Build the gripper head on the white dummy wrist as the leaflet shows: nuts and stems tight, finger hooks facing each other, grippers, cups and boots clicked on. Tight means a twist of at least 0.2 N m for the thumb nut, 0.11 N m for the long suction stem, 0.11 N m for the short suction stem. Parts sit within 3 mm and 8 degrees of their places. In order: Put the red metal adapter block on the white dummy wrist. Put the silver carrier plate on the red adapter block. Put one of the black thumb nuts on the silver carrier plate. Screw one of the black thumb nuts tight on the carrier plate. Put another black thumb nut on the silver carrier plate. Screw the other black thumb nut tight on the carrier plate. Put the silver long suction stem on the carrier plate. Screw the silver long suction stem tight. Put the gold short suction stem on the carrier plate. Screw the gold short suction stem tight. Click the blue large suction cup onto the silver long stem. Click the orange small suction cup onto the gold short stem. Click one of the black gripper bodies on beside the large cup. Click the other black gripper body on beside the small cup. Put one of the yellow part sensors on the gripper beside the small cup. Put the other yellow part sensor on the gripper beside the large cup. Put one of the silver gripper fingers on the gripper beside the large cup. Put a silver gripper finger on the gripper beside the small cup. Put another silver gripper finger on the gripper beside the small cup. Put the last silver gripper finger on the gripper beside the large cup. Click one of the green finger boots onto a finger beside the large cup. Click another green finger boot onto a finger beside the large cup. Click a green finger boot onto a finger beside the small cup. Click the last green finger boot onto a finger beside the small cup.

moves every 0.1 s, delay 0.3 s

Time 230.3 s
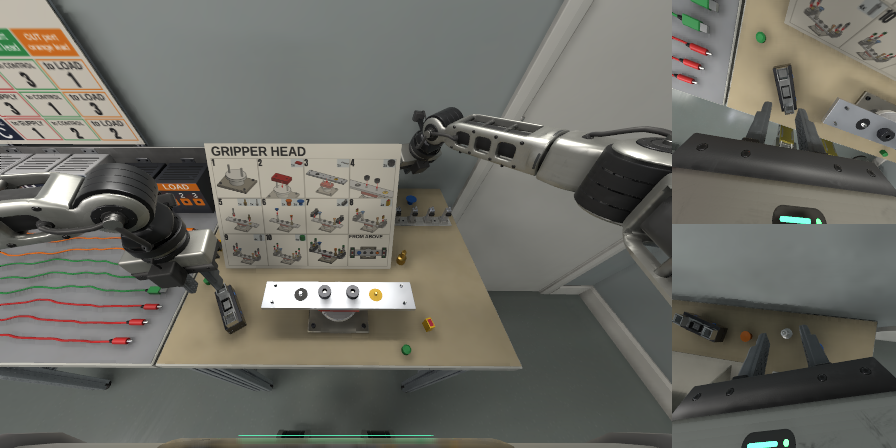C548 R546601392484586548595500531043e585539302 L439597300501600500598499520034e376530268 E500549

L487499500499470501500
L488499500500469500500e496497488
L487499499500469500500e496497487
L487499499500470500500e496499487
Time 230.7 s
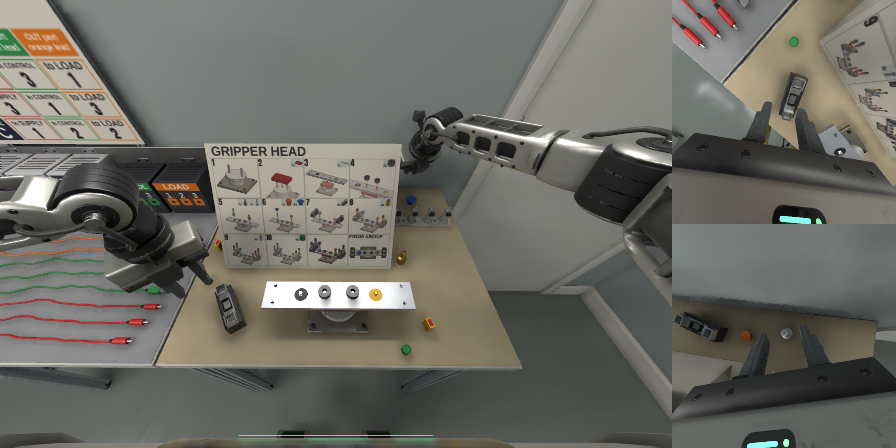C548 R546601392484586548595500531043e585539302 L433597300500600500579500561034e373530262 E500549

L486499500500470500500
L486499500500470500500
L486499499500470500500
L485499500500470500500
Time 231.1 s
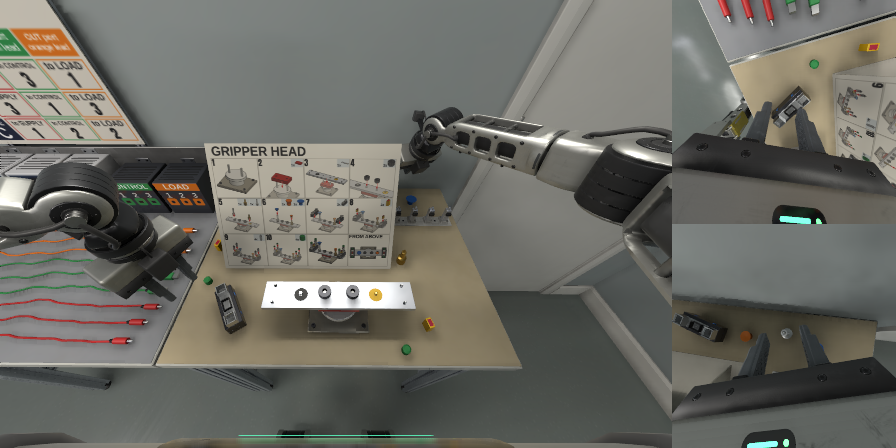C548 R546601392484586548595500531043e585539302 L428596300500600500543500590034e371530257 E500549

L484499500500470500500
L484499499500470500500
L483499499500470500500
L483499500500472500500
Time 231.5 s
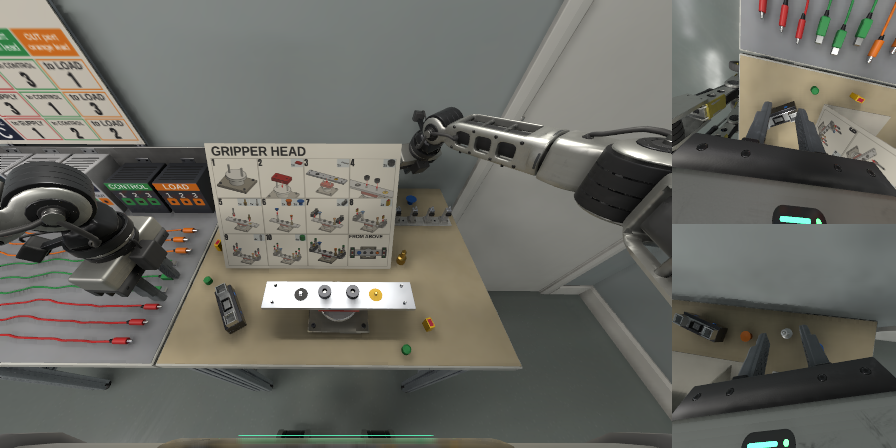C548 R546601392484586548595500531043e585539302 L421596300500600500498500600034e370530251 E500549

L485499500500477500500
L489499500500483500500
L494500500500491500500
hold
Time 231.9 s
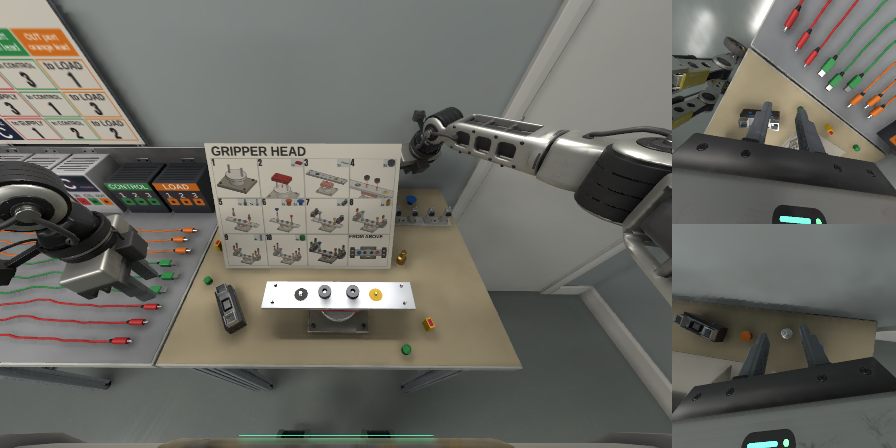C548 R546601393484586548595500531043e585539302 L414595299500600500457500590034e369530244 E500549

hold
hold
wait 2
R500502500
hold
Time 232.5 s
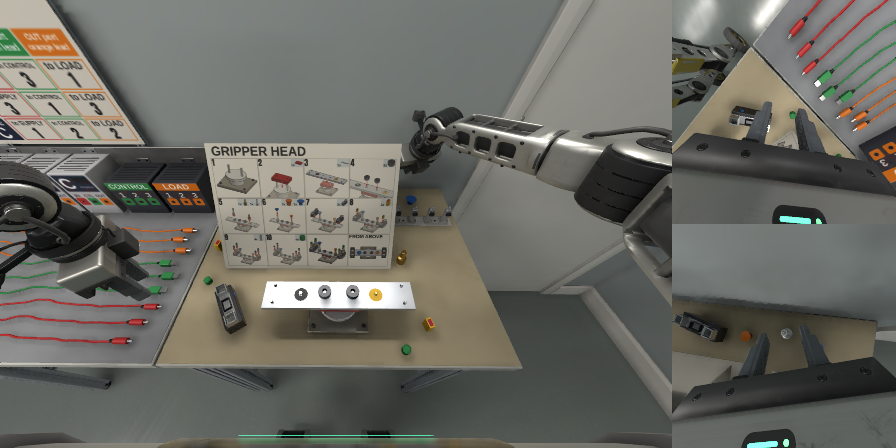C548 R546601392484586548595500531043e585539302 L412595299500600500446500584034e369530242 E500549

hold
hold
R497511503500499500500
R495522506
R496529505 L500500500
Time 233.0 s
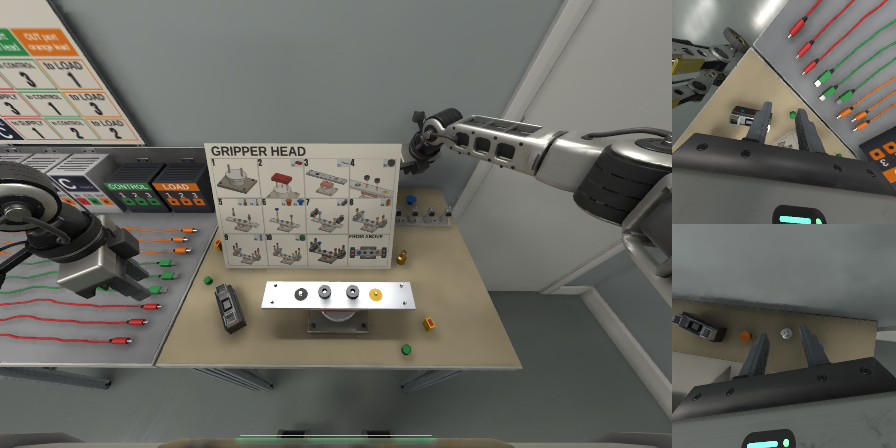C548 R546602392484586548595500531043e585540302 L412595299500600500447500585034e369530242 E500549

R499531502
R500533500
R500531500
R500525500
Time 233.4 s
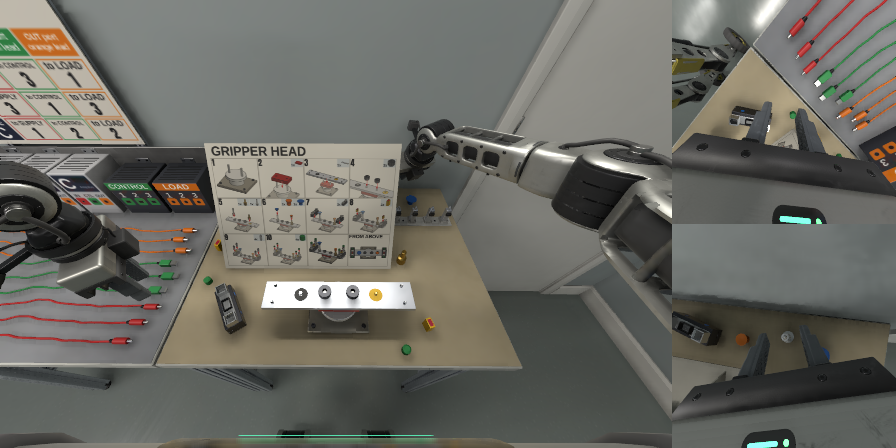C548 R545610394484587547595500532043e580544303 L412595299500600500447500585034e369530242 E500549

R500518500
R500510500
hold
hold
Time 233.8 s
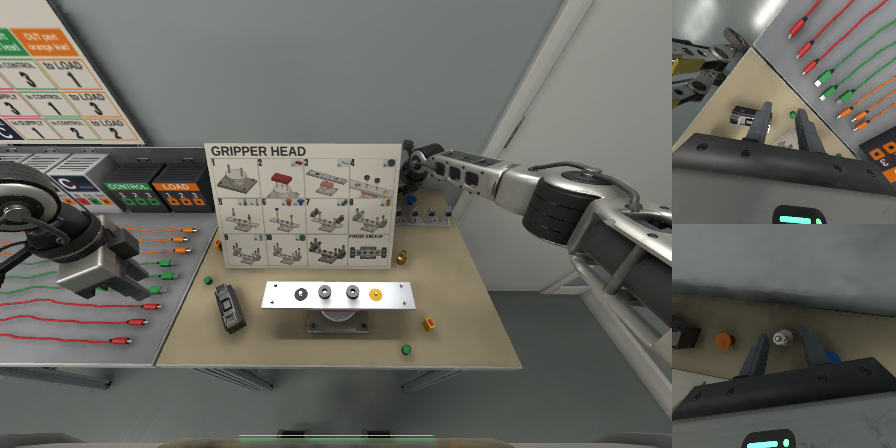C548 R545623394484587547595500532043e575551303 L412595299500600500447500585034e369530242 E500549

R500499500500500499460
R500500500500500499460
R499500500500500500461
R500500500
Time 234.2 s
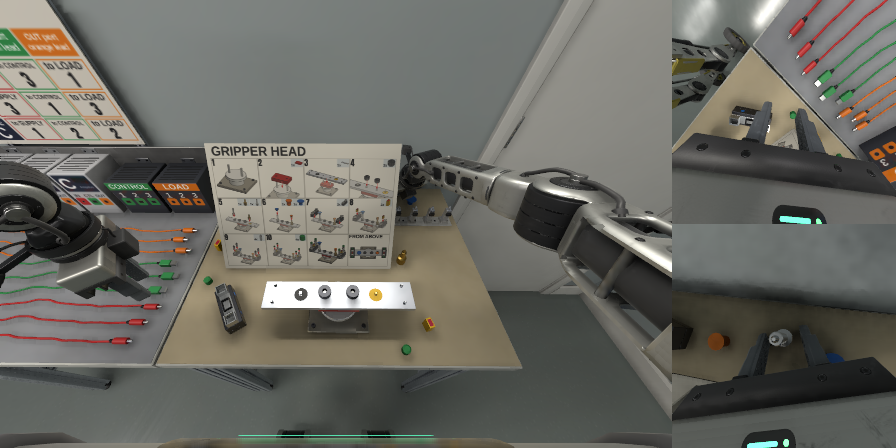C548 R545625394484586547595500532043e573553303 L412595299500600500447500585034e369530242 E500549

hold
hold
R500486500
R500470500500499500500
R500456500500496500500
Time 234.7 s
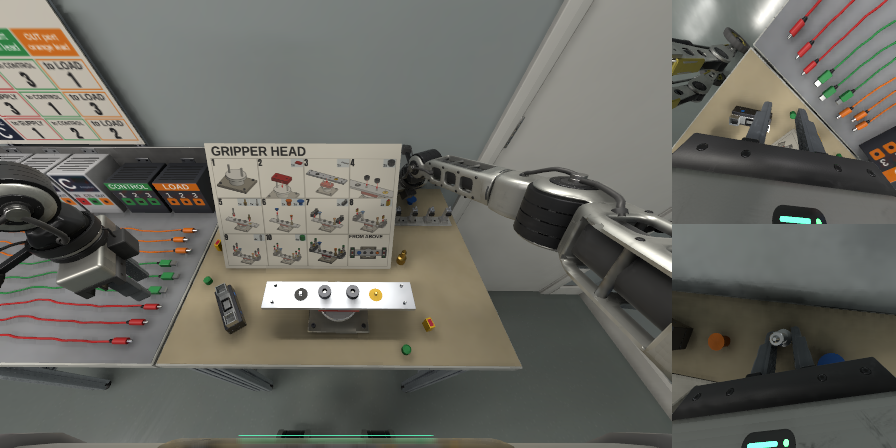C548 R545625394484587547595500532021e573553303 L412595299500600500447500585034e369530242 E500549

R499450499500492500500
R499446500500491500500
R499446499499490500500
R499447496499489500500
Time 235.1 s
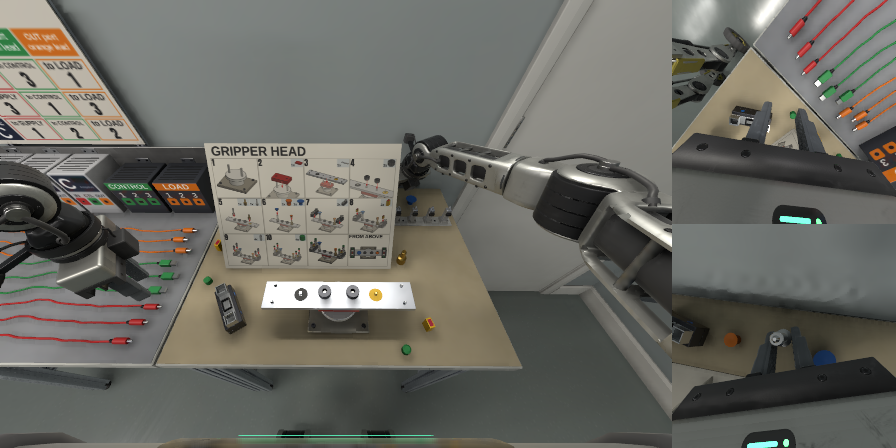C548 R545614394483587547594499534021e579547303 L412595299500600500447500585034e369530242 E500549

R499448490500488501500
R501456477500488501500
R504465464500488500500
R505477454500487500500
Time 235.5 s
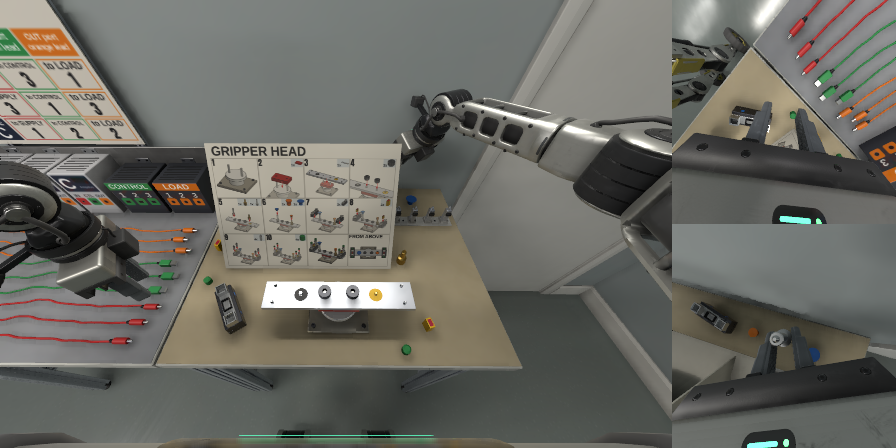C548 R545591393477587544588499548021e585536303 L412595299500600500447500585034e369530242 E500549

R506487449499486500500
R506495446499486500500
R504499445499486500500
R497501446499485501500e525499472
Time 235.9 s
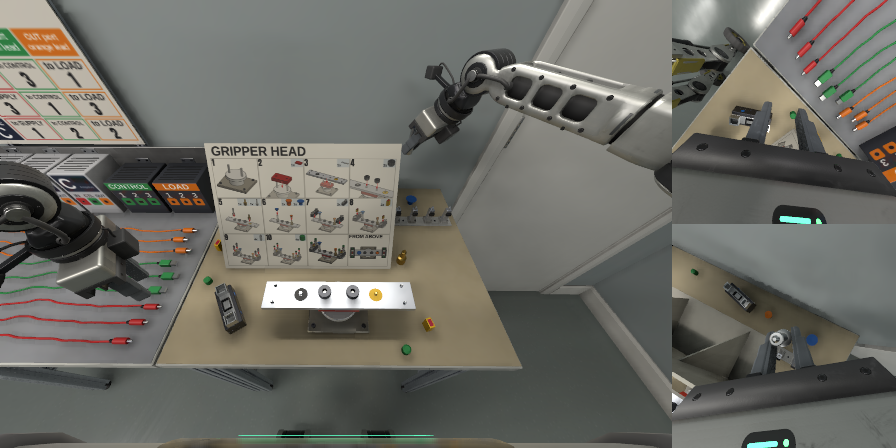C548 R546575379469586540577499563021e599530295 L412595299500600500447500585034e369530242 E500549

R487502448499485501500e518498478
R473501454499485500500
R462501461499485500500
R454501470499486500500
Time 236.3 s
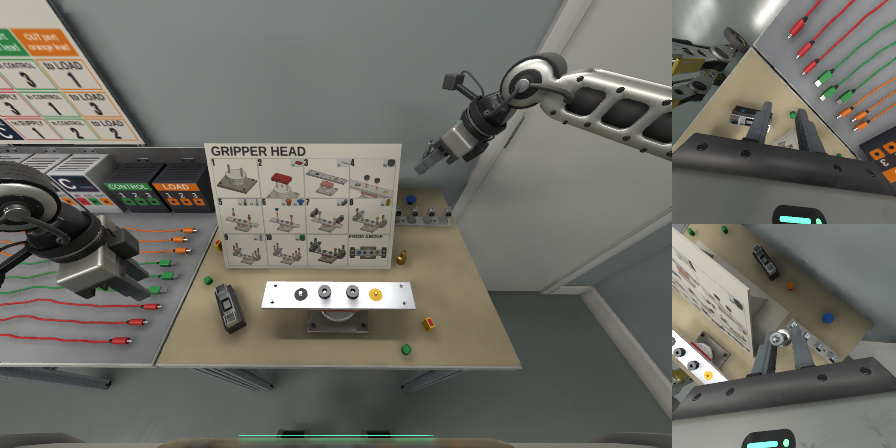C548 R547573356461587532562499578021e612530282 L412595299500600500447500585034e369530242 E500549

R450501477500486500500
R448501480500486501500
R448502481500486501500
R451506478500487500500e472500524
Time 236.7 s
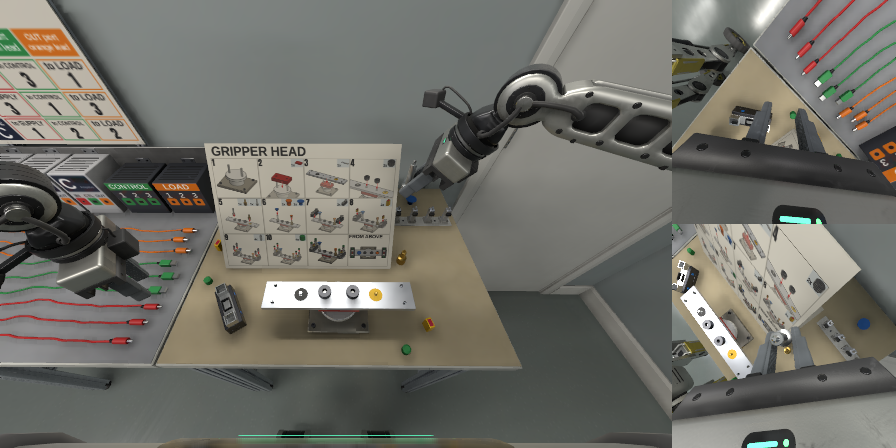C548 R532574339456587522544500590021e612530282 L412595299500600500447500585034e369530242 E500549

R454511475500487500500e473501521
R459516470500488501500
R464522466500489501500
R470526464500489500500
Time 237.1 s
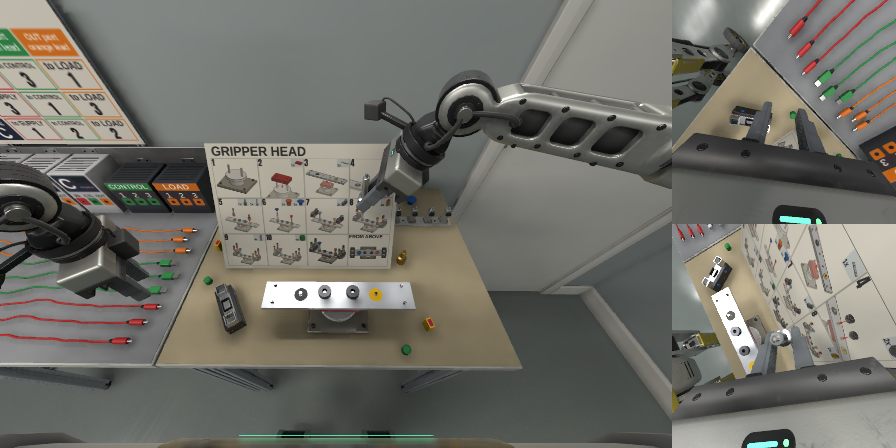C548 R509575330452587512524500597021e601530293 L412595299500600500447500585034e369530242 E500549

R473528463500489500500
R477530465500491500500
R480530468500492500500
R486527476500494500500
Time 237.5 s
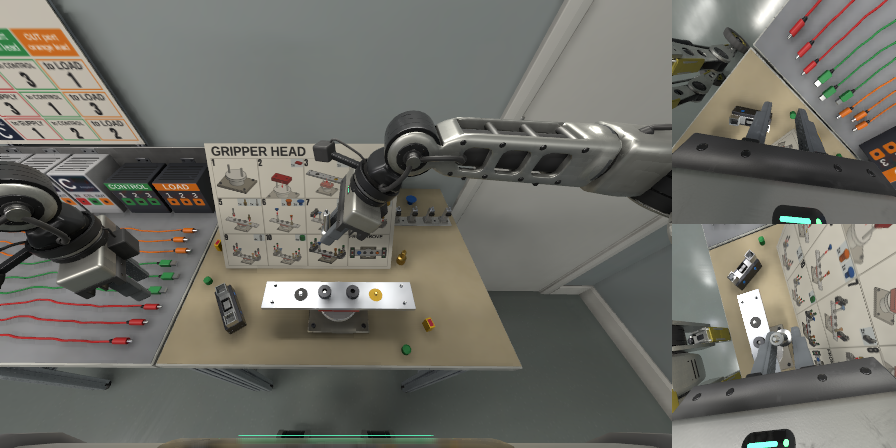C548 R493584316450587504507500600021e591535300 L412595299500600500447500585034e369530242 E500549

R491521485
R496512493
hold
hold
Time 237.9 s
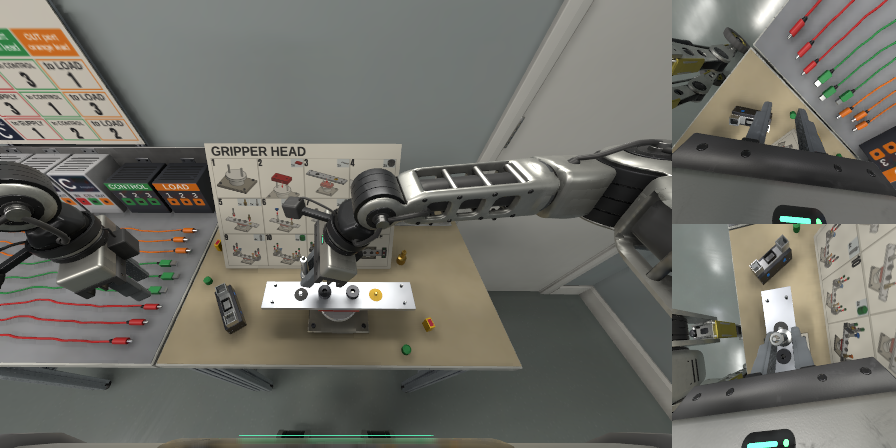C548 R484597303450587498494499600021e583542302 L412595299500600500447500585034e369530242 E500549

hold
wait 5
R495503500
R491506500
R493507500
